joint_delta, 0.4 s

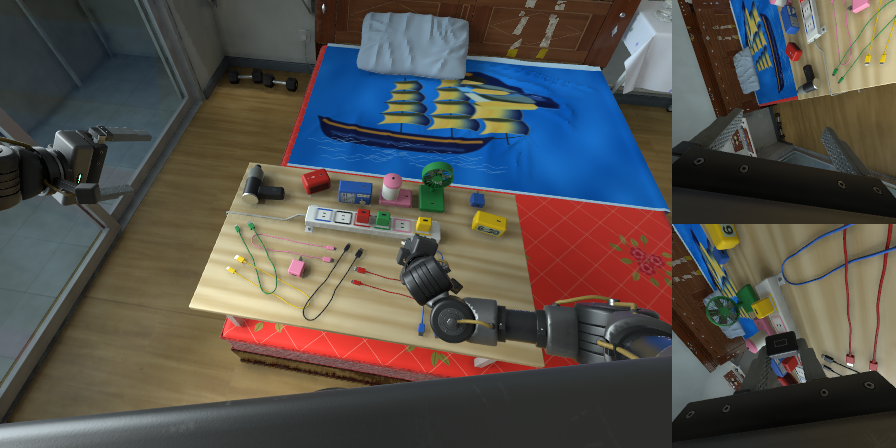R joints 23 33 -81 102 55 -68 -38, 495 -233 896, 70 -16 -70, -62 34 -71, 37. L joints 70 71 -79 117 -33 -14 -16, 573 328 1172, 66 -43 -62, -35 55 -76, 110. Torso joints 930. Base. Head -5 57. Camera 121 -6 1612, 55 -5 -84, -9 -100 0

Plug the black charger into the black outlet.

R583440499437304429343489 L500500500500500501500500 B500500500
